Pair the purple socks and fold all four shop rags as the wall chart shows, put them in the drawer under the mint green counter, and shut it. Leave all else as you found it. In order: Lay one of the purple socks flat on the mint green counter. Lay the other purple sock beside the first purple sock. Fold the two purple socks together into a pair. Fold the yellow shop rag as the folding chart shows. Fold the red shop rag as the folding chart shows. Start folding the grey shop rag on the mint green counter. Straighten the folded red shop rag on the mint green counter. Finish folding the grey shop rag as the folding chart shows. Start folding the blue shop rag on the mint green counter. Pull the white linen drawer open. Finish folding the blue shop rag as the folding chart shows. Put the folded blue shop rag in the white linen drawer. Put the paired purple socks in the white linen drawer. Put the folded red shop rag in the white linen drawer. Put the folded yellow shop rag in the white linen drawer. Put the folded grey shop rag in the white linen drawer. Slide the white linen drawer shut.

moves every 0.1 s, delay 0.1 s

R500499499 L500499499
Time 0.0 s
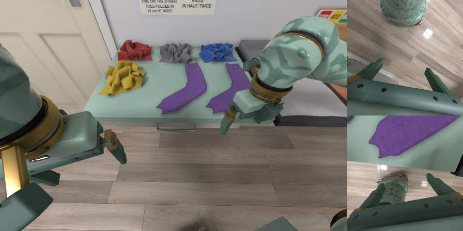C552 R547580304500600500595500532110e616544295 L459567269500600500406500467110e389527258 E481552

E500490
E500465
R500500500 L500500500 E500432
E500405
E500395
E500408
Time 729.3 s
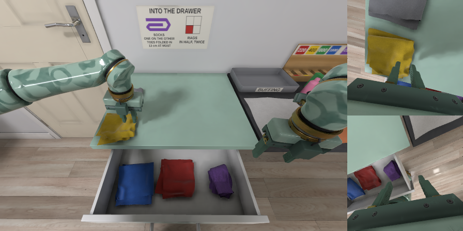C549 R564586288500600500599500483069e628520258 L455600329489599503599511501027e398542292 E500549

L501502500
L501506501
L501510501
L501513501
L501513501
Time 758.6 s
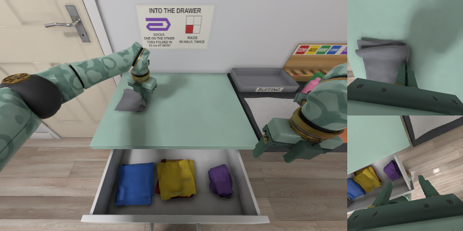C549 R564586288500600500599500483069e628520257 L463607368491599514592514462003e425545301 E500549

L510500485498515500500
L509500485498515500500
L508499485498514501500
L508499485499515501500
L507499484499515501500
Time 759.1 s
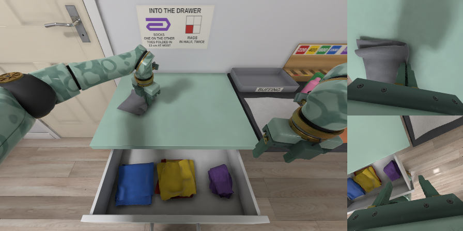C549 R564586288500600500599500483069e628520257 L468607361494599513578513439003e423544301 E500549

L506500484498515500500
L505500483498515500500
L504500483498515500500
L503499483498515501500e492502498
L502499484499514501500e492502498
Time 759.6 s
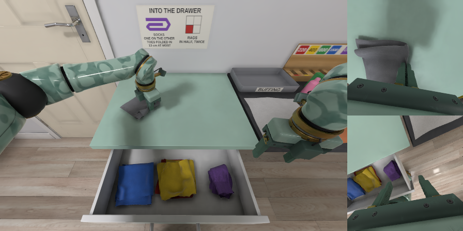C549 R564586288500600500599500483069e628520257 L472607352496599511558512420003e418543300 E500549

L502500483499514500500
L501499483499515500500
L500499482499515500500
L499500482499515500500
L499500482499515500500
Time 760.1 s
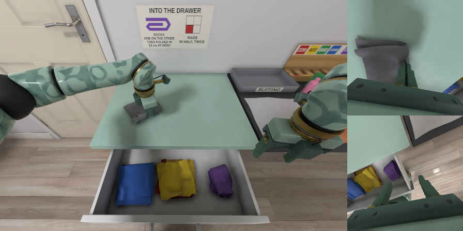C549 R564586288500600500599500483069e628520257 L472607344498599511535510407003e413543299 E500549

L498500482499515501500
L497499482499515501495
L496499482499514501500
L496500482499513501500
L496500482500513501500
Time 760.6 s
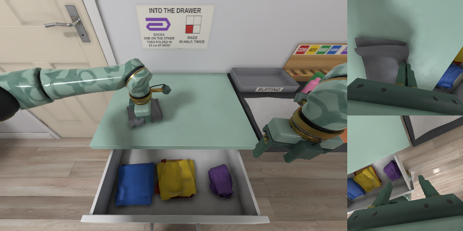C549 R564586288500600500599500483069e628520257 L471607335500600509509509401002e407542296 E500549

L495500484500512501500
L496499487500510501500
L497499491499506501500
L499500495
L499500498500501500500
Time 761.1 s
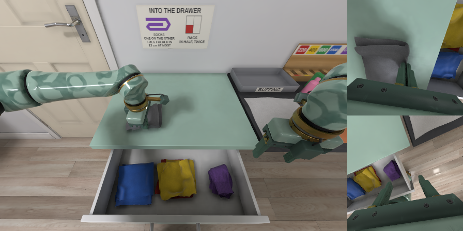C549 R564586288500600500599500483069e628520257 L469607327500600509490509401002e403541295 E500549

hold
hold
hold
L499500497
L497500493500501500500
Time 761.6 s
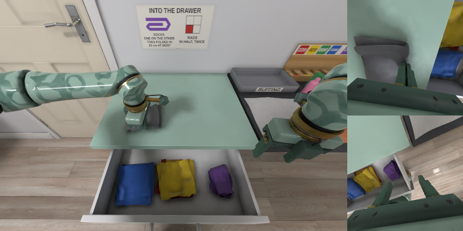C549 R564586288500600500599500483069e628520257 L469607327500600509489509401002e403541294 E500549

L495500488500502500500
L494500484500502500500
L493500481500502501500
L493500480499503501500
L494500479
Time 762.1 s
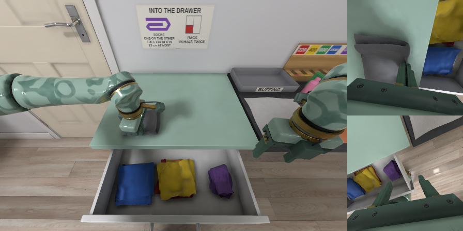C549 R564586288500600500599500483069e628520257 L466607320500600509486509401002e399541292 E500549

L494500477500502500500
L495501475
L495501475
L497502475
L498504475
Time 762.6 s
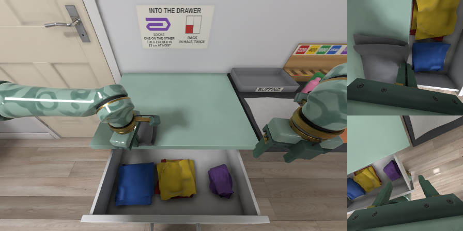C549 R564586288500600500599500483069e628520257 L464607308500600510483509402002e394541289 E500549

L499507476
L499508477
L500510477
L500512476
L500514478
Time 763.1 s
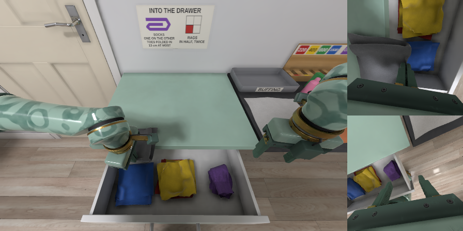C549 R564586288500600500599500483069e628520257 L464612295500600509484509402002e392544288 E500549

L500515479
L500514481499501500500
L500512483
L499511485498500501500
L500511487
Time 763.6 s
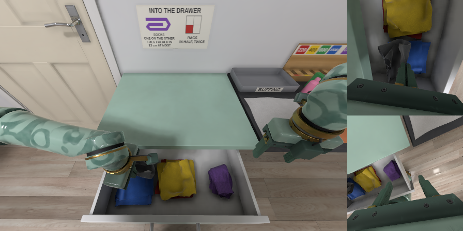C549 R564586288500600500599500483069e628520257 L464619285501600508483508402002e393549287 E500549

L500510488498500500500
L500509488
L500509490498500500500
L500509491498500500500
L500509492498500500500
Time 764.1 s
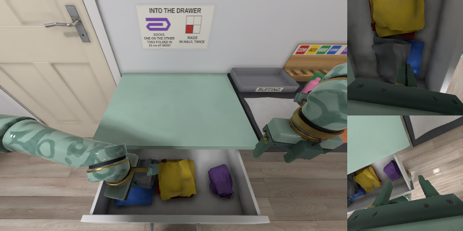C549 R564586288500600500599500483069e628520257 L464624280500600505483505402002e394553287 E500549

L499509493
L500508494498501500500
L500508494
L500507494498500500500
L500507495
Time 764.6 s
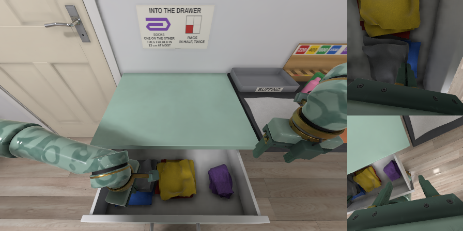C549 R564586288500600500599500483069e628520257 L464629276500600502483502402002e394557287 E500549

L500506496499500500500
L500505497499500500500
hold
hold
hold
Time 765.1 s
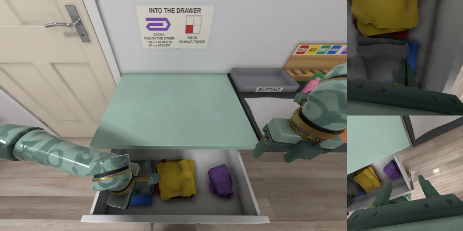C549 R564586288500600500599500483069e628520257 L464631275500600500483500401002e394559286 E500549

hold
L500503499
L500506499500500500510
L500505499500500500507
L500502499
hold
L500500499500500500507
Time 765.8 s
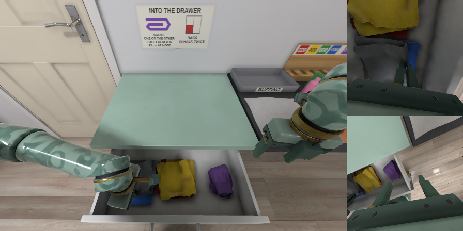C549 R564586288500600500599500483069e628520257 L464633275500600500483500401008e395560286 E500549

hold
hold
L500499500
L500499500500500500509
hold
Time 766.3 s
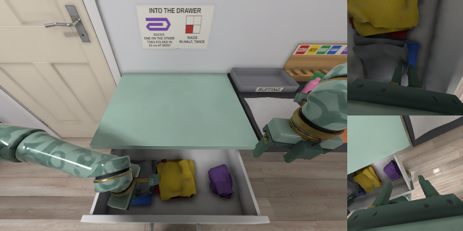C549 R564586288500600500599500483069e628520257 L464633275500600500483500401024e395560286 E500549

hold
L500497499
L500493499500500500504
L500489499
L500487499
L499484500501500500500
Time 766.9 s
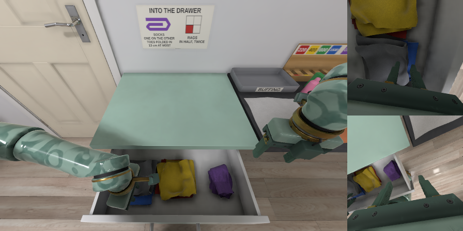C549 R564586288500600500599500483069e628520257 L464631274500600500483500401028e394559286 E500549

L499481502501500500506
L499478504501499500500
L499476506502498500500
L499474507502497500500
L498472508502497500506
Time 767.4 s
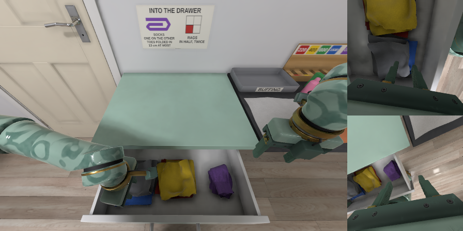C549 R564586288500600500599500483069e628520257 L464621276500600502485502401034e393553287 E500549

L498473509502497500500
L497475511502497500504
L493474512501495500500
L486474513501494500503
L477473515501492500500
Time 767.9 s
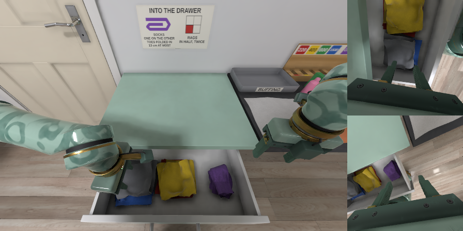C549 R564586288500600500599500483069e628520257 L462607281500600505491505401044e390544286 E500549

L469472516501491500505
L464472516501490499500
L461473517501490499504
L463476516500491500500
L467480514500492500503
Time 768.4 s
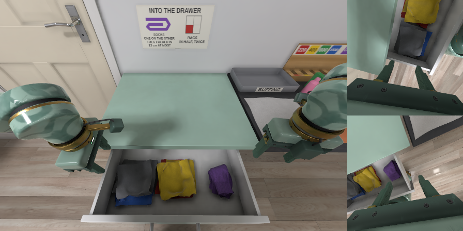C549 R564586288500600500599500483069e628520257 L446593290501600507508507401056e375535270 E500549

L475485511500493500500
L482490507500495500500
L491496503
hold
hold
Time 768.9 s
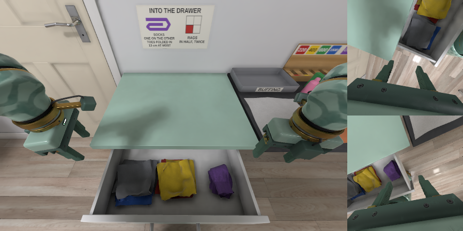C549 R564586288500600500599500483069e628520257 L434586295501600507518506402059e368533260 E500549

hold
B496500500
B484500500
B469500500
L500497496501500500500 B455500500
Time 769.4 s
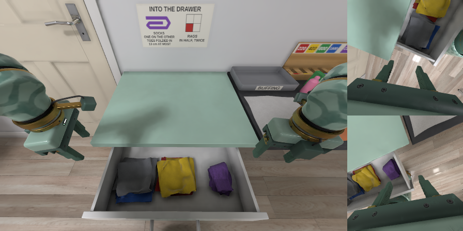C549 R564586288500600499599500483069e628520258 L434586295500600506518506402059e368533260 E500549

B447500500
B445500500
B449500500
B460500499
B476500499
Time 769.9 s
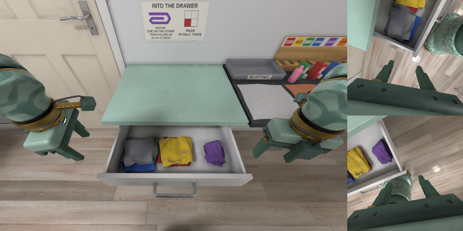C549 R564586288500600500599500483069e628520260 L434586295500600507518507402059e368533262 E500549

hold
hold
L500500501
hold
hold
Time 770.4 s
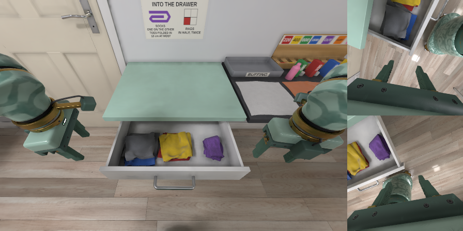C549 R564586288500600500599500483069e628520257 L434586295500600507518507402059e368533260 E500549

hold
R497500500500502500497
R493501499500504500500
R486502499500507499497
R481503499500511499494
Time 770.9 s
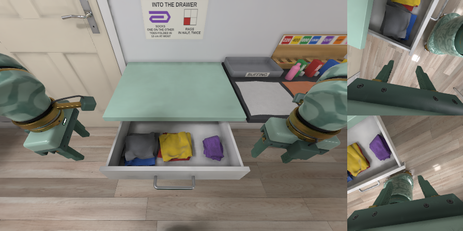C549 R562586288500600500598500479063e627520259 L434586295500600507518507402059e368533260 E500549

R476503498500514498500
R473504498501516498496
R469505498501518499500
R467506498501519499497
R466506497501520499500
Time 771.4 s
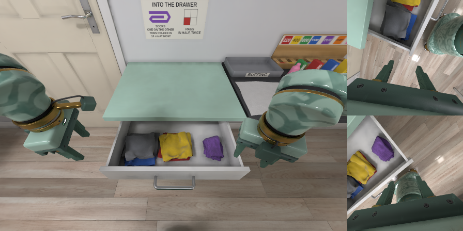C549 R548588287504600500588497453053e617516274 L434586295500600507518507402059e368533260 E500549

R466506497501520499497e464498531
R468506498501518499500e466499527
R471507498502517499497e467504524
R471507496502517499500
R472507496502517499500
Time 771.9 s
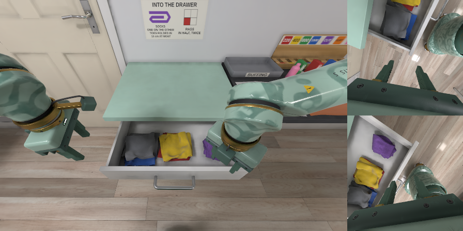C549 R532592286507600500567495426047e598516290 L434586295500600507518507402059e368533260 E500549

R471508494503517499500
R469510492504518499495
R467510492505518499500
R468510491505519500500
R468511490506519500500
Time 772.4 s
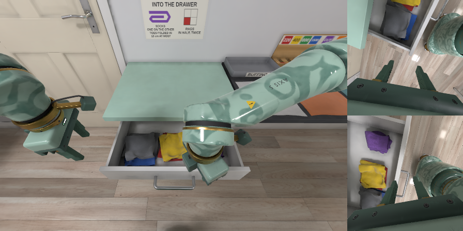C549 R516597283511599503540499408042e578521299 L434586295500600507518507402059e368533260 E500549

R470512490506518500495
R471512491506516500500
R474513491505514501497
R478513492505512501500
R482514493504511501500
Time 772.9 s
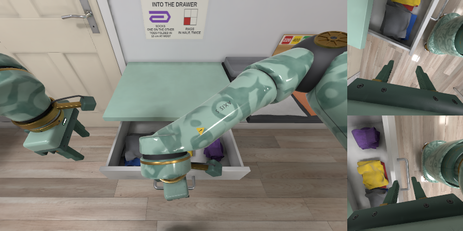C549 R501603278513599509511508401034e557528303 L434586295500600507518507402059e368533260 E500549

R487514495503508500500
R492515497502505500500
R497516499
R501519500500500501497
R503521502
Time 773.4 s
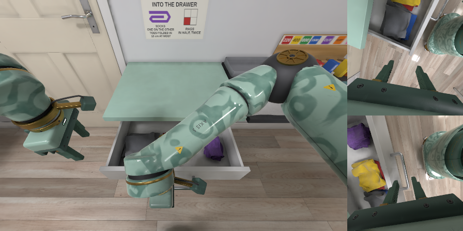C549 R496612277514598512501512401033e548534303 L434586295500600507518507402059e368533260 E500549

R504521503
R504517502
R503513501
hold
hold
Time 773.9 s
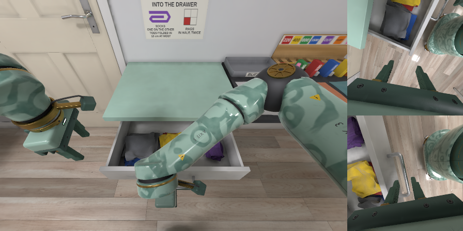C549 R498621278514598511501512401031e549540303 L434586295500600507518507402059e368533260 E500549

hold
R501503500
R501506501501500500497
R502511501
R502513501
R502515501
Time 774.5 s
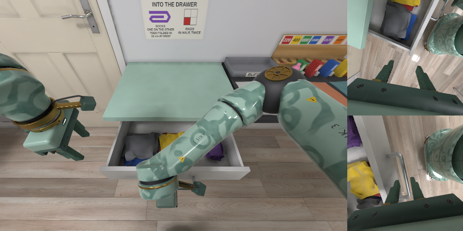C549 R498623278514598512501512401028e549542303 L434586295500600507518507402059e368533260 E500549

R502515501
R502512501
R502508501500500500497
R501504500
hold
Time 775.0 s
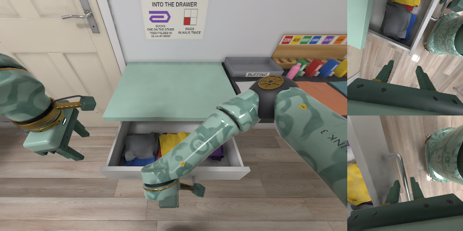C549 R499630279514598512501512401025e549546303 L434586295500600507518507402059e368533260 E500549

hold
R500499500500500500494
hold
hold
R500500499500500500494
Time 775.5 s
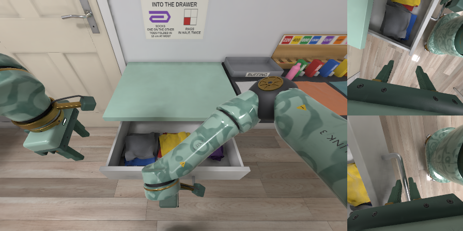C549 R499631279514598512501512401019e549547303 L434586295500600507518507402059e368533260 E500549

hold
R500499499500500500496
hold
R500499499500500500497
hold
R500499500500500500496
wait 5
R500499501501500500500
R500499504502500500500
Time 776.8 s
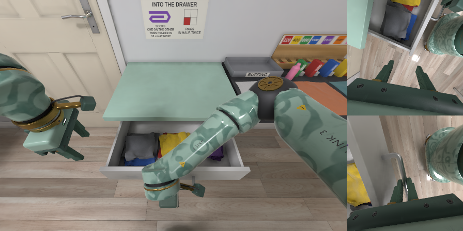C549 R499631279514598512501512401012e549547303 L434586295500600507518507402059e368533260 E500549

R500499507503500500500
R500499511505500500500
R500499512506500500500
R500499513506499500500
R500499514506499500500
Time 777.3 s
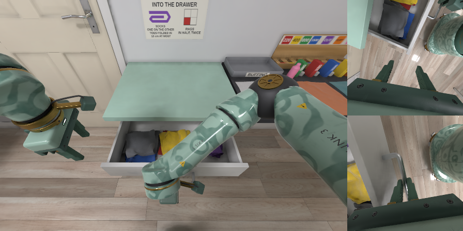C549 R499631283514597518500518402012e549545303 L434586295500600507518507402059e368533260 E500549

R500499516507499500500
R500499518508499500500
R500499519508499500500
R500499520508499500500
R500499520509499500500
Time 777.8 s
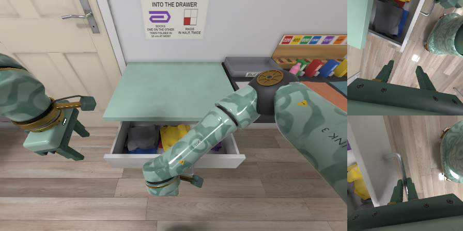C549 R499631292514595529500530404012e547543303 L434586295500600507518507402059e368533260 E500549

R500499521509499500500
R500499520509499500500
R500499521509499500500
R500499521509499500500
R500499522510499500500
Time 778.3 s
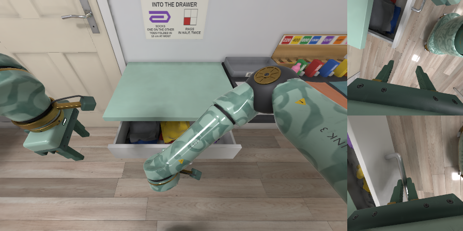C549 R499630302514589543500544410012e545541303 L434586295500600507518507402059e368533260 E500549

R499499521510499500500
R499499521510499500500
R499498521510499500500
R499498522511499500500
R499498521511499500500
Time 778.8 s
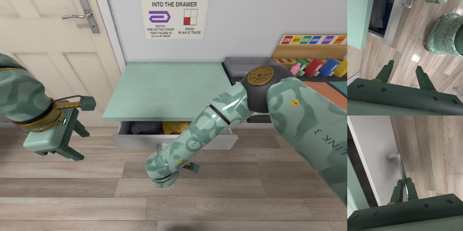C549 R499630313514581557500558419012e542540302 L434586295500600507518507402059e368533260 E500549

R499498521511499500500
R499498520509499500500
R499498520509499500500
R499498519509499500500
R499497519510498500500
